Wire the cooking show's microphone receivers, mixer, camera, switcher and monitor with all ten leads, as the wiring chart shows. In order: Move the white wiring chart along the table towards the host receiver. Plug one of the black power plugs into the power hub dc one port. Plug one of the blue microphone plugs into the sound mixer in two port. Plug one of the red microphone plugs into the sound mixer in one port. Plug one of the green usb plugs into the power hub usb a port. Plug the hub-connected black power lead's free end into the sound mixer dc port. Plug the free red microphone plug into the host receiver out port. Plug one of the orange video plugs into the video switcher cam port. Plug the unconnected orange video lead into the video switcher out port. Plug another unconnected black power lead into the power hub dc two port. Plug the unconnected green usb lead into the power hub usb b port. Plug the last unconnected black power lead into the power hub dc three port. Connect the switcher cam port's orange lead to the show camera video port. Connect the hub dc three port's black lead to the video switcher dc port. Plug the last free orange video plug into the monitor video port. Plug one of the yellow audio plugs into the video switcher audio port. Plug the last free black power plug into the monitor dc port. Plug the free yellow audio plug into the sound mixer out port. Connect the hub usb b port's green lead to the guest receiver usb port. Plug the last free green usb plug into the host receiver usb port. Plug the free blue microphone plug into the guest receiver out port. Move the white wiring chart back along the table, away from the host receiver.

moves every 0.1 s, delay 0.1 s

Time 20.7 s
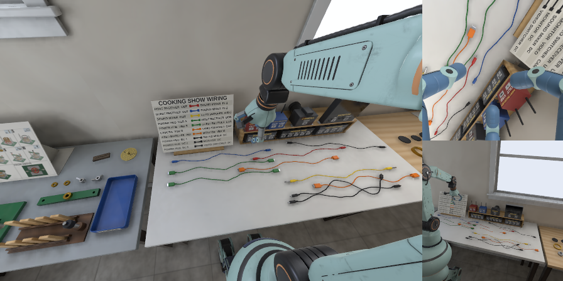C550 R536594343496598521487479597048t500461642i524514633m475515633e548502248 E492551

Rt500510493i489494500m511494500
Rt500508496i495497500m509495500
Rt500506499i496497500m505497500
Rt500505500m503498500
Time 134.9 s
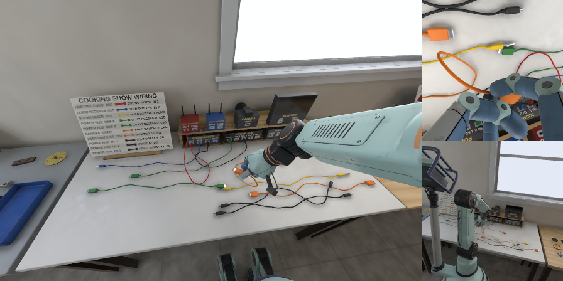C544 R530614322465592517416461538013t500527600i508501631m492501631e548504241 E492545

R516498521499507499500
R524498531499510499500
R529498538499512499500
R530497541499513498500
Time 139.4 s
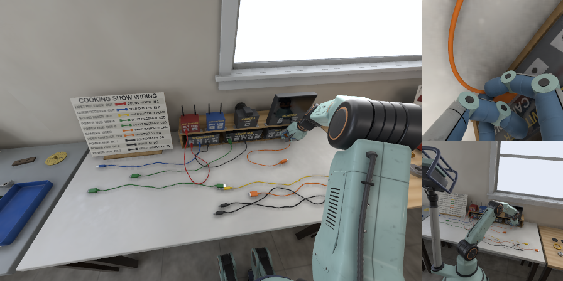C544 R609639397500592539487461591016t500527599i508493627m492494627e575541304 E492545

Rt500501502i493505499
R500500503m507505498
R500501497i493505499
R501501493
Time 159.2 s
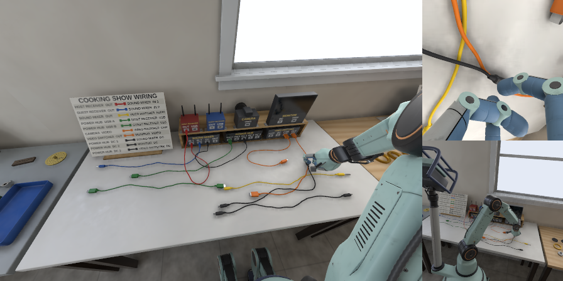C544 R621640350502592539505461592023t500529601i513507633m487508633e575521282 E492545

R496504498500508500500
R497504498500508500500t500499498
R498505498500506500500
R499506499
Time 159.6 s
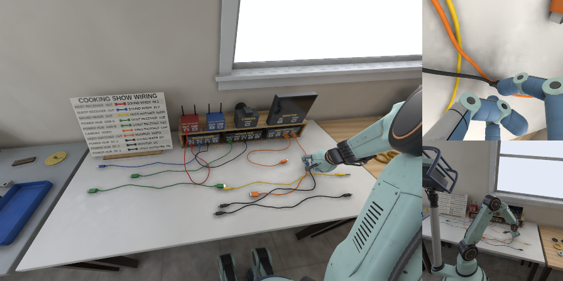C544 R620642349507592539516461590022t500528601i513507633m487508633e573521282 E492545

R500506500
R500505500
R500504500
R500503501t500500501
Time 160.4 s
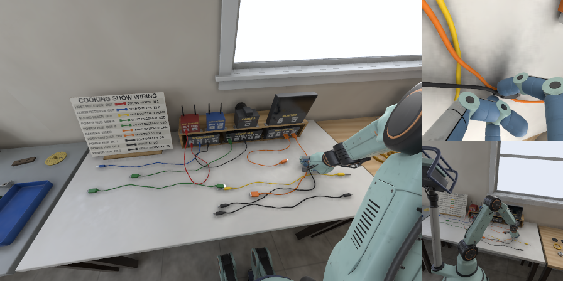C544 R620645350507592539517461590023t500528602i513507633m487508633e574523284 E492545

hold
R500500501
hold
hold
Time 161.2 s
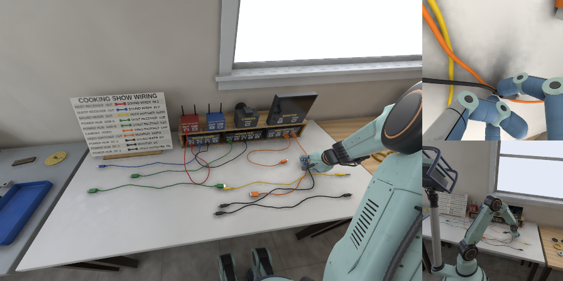C544 R620645351507592539517461590019t500528600i510506633m489506634e575523284 E492545

Ri490495491m511494491
Rt500499498i489496491m511496491
Ri488498491m512497491
Rm513500491
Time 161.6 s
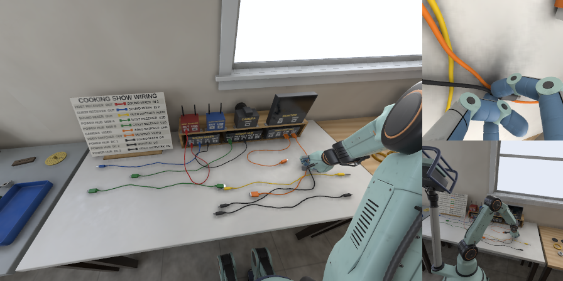C544 R620645351507592539517461590014t500528600i508501630m492502631e575523284 E492545

hold
hold
hold
R499493500
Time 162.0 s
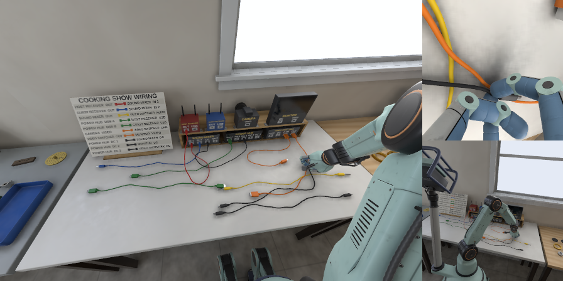C544 R620645351507592539517461590013t500527599i508501630m492502630e575523284 E492545

R498485499
R495477499
R492472499
R490474498
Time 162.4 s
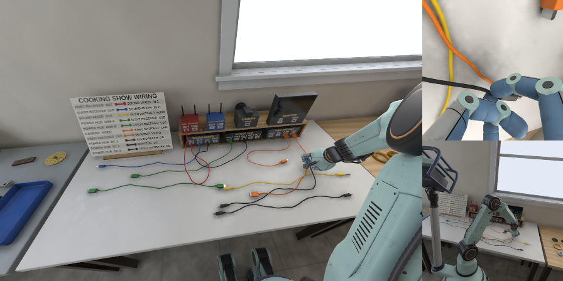C544 R618637351507592539517460590013t500527599i508501630m492502630e570518280 E492545

R490479498
R493489499
hold
R500500500
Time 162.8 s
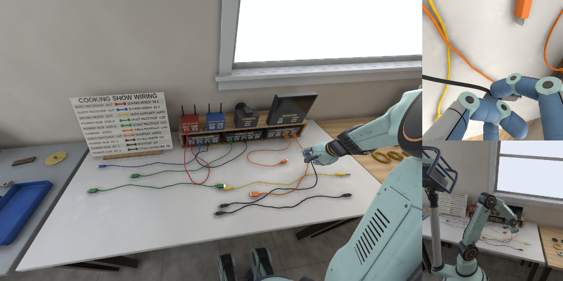C544 R615630351507592539517460590013t500527599i508501630m492502630e567516276 E492545

hold
R498499500
R488498500499498500500
R475497500499497500500
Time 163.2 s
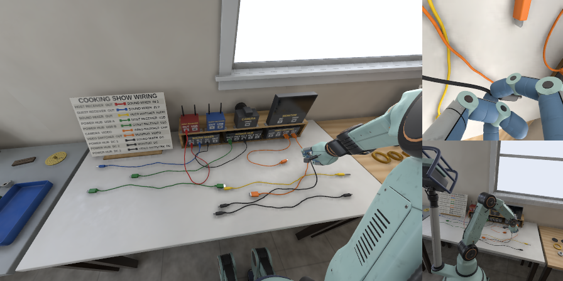C544 R613630351507592538516461591013t500527599i508501630m492502630e566515276 E492545

R461496499500496500500
R452495499500495500500
R448494499499494500500
R448494501499494501500
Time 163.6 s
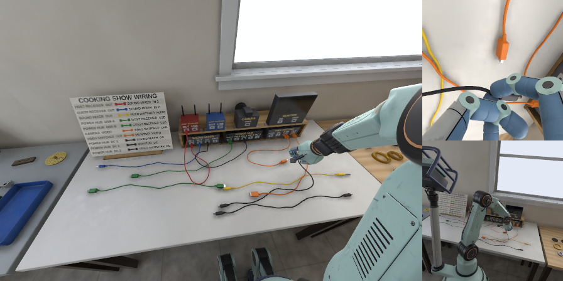C544 R593627350505592538509462592013t500527599i508501630m492502630e558512270 E492545

R452498511500494501500
R456502521500494501500
R458503530499494501500
R460502534500494501500
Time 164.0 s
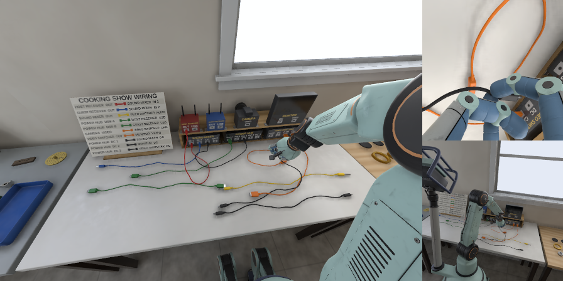C544 R573627359501593538501462593013t500527599i508501630m492502630e553512272 E492545

R461503535500493501500
R463507534500493501500
R472518533501494500500
R483526530501495500500
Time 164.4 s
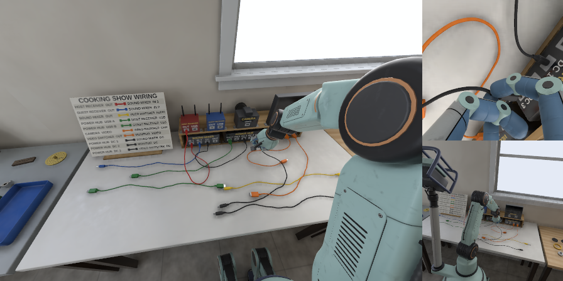C544 R558632374497593537492463592013t500527599i508501630m492502630e551518283 E492545

R494522526501496501500
R501514520501497501500
R503506511
hold
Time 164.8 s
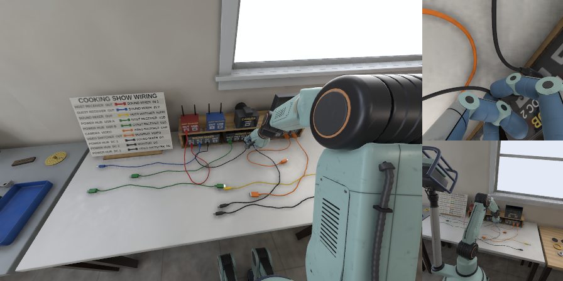C544 R557639382495593537489462592013t500527599i508501630m492502630e552525292 E492545

hold
hold
R500500501498504500500
R500500503497507499500
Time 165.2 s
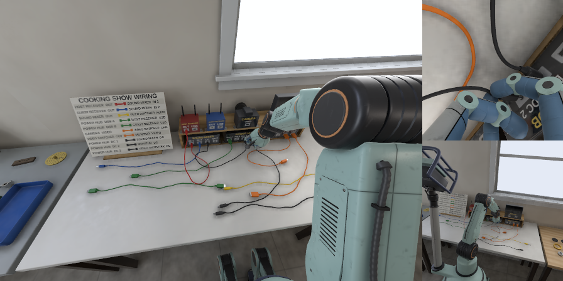C544 R557639383496593537491463592013t500527599i508501630m492502630e552525292 E492545

R501501505498505499500
R502503505499502500500
R502503505
R502502504
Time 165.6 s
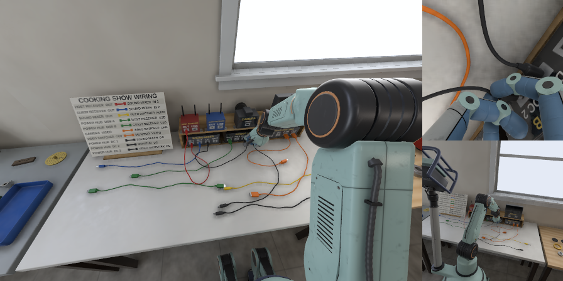C544 R557640385498594535495465594013t500527599i508501630m492502630e552527295 E492545

R501501504
R499500503
R499499502
hold
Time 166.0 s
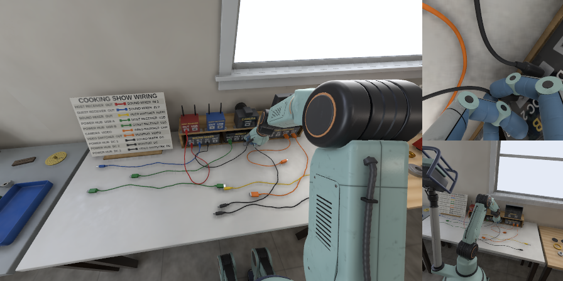C544 R558640386498594535495465594013t500527599i508501630m492502630e552527295 E492545

hold
R499499504501499500500
R499499507501498500500
R499500508502498500500
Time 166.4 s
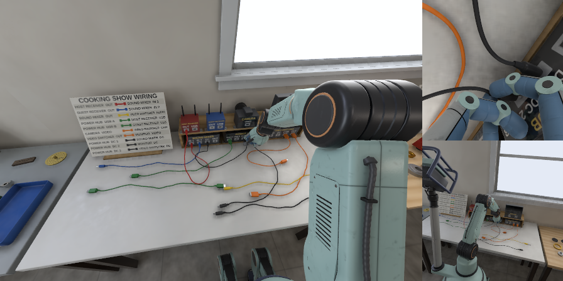C544 R557640387497594535493465593013t500527599i508499629m492500629e552528296 E492545

R499500509502498500500
R499500510502498500500
R499499510502497500500
R498499511502497500500
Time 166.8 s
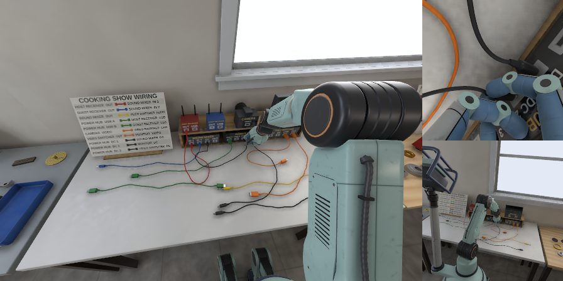C544 R557640389496593537490462592014t500527599i508496627m492496627e552528297 E492545

R498500512502498501500i489506496m513506495
R498501510t500501502i493503498m511505496
R499500507m508504498
R499500502t500501502m508505498
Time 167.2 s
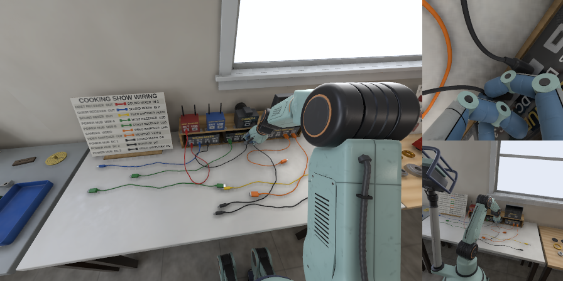C544 R557640391494592539489461591016t500528601i509494626m492494626e552529298 E492545

R500500497
R501500494
R501501492
R501501494t500499498i492500496m508501495
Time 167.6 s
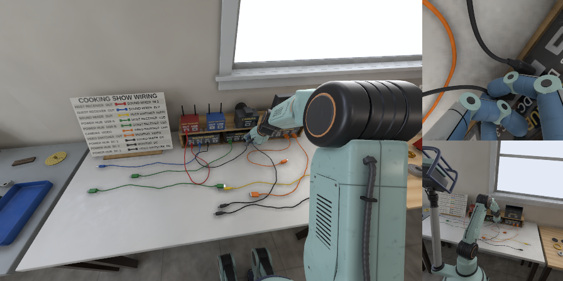C544 R557640388495592539489460591014t500528602i509500629m492500630e553527295 E492545

hold
Ri492498495m509499494
Ri492499495
Rt500490514i502504503m498504503
R500500496t500464530i505507503m495507503
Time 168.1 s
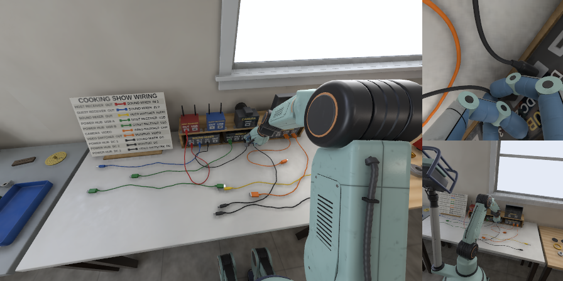C544 R557640387495592539489461591013t500527600i509501630m492502630e553527295 E492545

R500499495t500465528i505508503m494508503
R501499496t500473518i504507502
R501497496t500483509i501502500m499501500
R501490494499503500500t500488505i499499499
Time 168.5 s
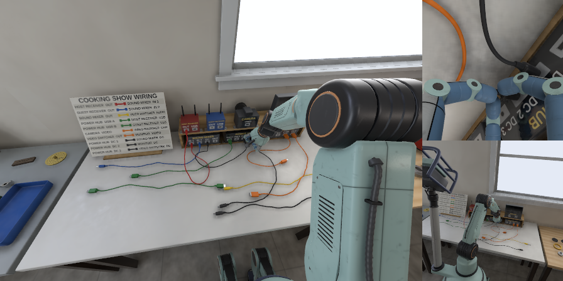C544 R558639386495592539489461591011t500493629i514509633m486509633e553526294 E492545

R500482490498507501500t500489504i499498499m501498499
R499480483497512501500t500496501
R499483477496516501500t500502499
R493487476496517502500
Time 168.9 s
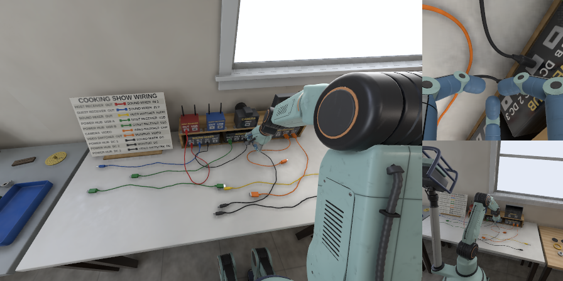C544 R558632380499593537502463593016t500482634i513508633m487508633e551520286 E492545

R485490477496517502500t500503499
R479494477495517501500
R477497478496518501500t500501500
R477498479497518501500
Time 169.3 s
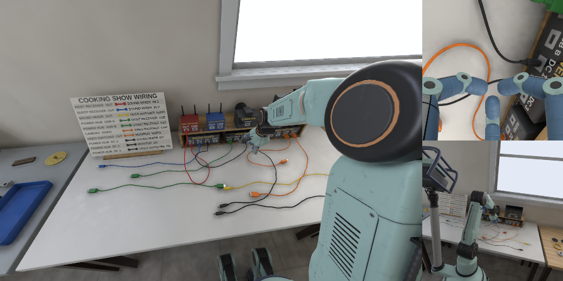C544 R551628369505595530527469591014t500485633i513508632m487507633e547516279 E492545

R476499478497518500500
R476499478497518500500
R476500478497518500500
R476500479498518500500
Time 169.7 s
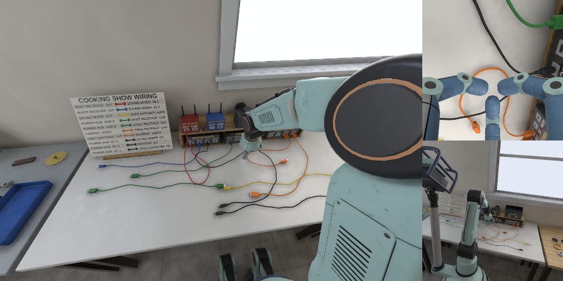C544 R541628359513596524551472582013t500486633i513508632m487507633e543514275 E492545

R476501479498518500500
R476501478499518500500
R476500478499518499500
R476500479499518499500
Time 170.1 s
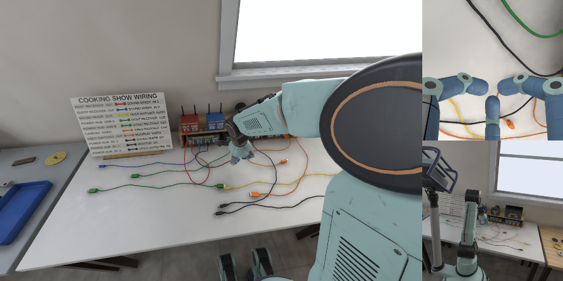C544 R530628350520596518571473566013t500486633i513508632m487507633e540513273 E492545

R476501479499518499500
R477501479500517498500
R477501479500517498500
R477501478500518498500
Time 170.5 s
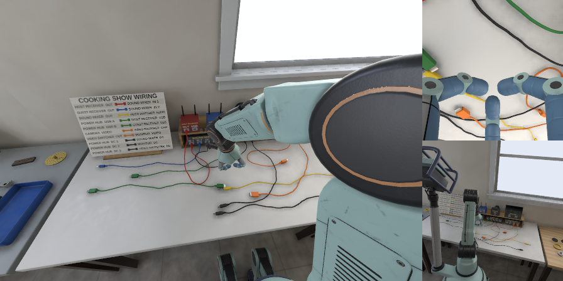C544 R520628340527596512584471545013t500486633i513508632m487507633e536514273 E492545

R477503479500518497500
R478505480501517497500
R478509481501517497500
R481516483501517497500
